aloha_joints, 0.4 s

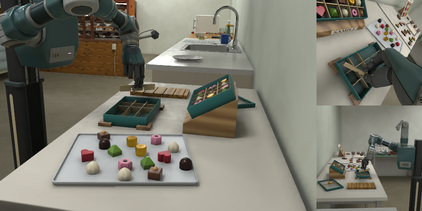R joints 111 8 -106 112 -95 102 -31, 433 46 96, 0 1 -100, 67 -74 0, 0, tips 15 38 124, 24 52 126, 7 54 125, -10 41 62, -21 40 57. Torso joints 637. Base. Camera 992 -927 352, -42 86 -29, 90 44 3
[1.931, 0.132, -1.846, 1.962, -1.652, 1.785, -0.544, 0.00, 0.015, 0.038, 0.124, 0.024, 0.052, 0.126, 0.007, 0.054, 0.125, -0.010, 0.041, 0.062, -0.021, 0.040, 0.057, 0.637, 0.000, 0.000, 0.000]

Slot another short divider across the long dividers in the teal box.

[1.999, 0.231, -1.980, 1.923, -1.534, 1.747, -0.424, 0.00, 0.015, 0.041, 0.124, 0.023, 0.050, 0.125, 0.007, 0.053, 0.125, -0.010, 0.041, 0.062, -0.021, 0.040, 0.057, 0.636, 0.000, 0.000, 0.000]
